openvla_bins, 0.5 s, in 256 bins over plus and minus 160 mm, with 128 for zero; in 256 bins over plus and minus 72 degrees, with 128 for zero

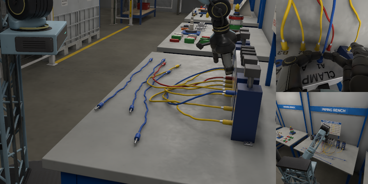R 359 -90 1396, 26 79 55, 2 -57 82, 6, tips 0 -16 157, 30 98 175, 0 13 158, -30 107 171. Base. Camera 1293, 4 -94 -33

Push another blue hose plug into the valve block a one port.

126 128 129 128 128 128 0 128 128 128 128 128 128 128 128 128 128 128 128 128 128 128
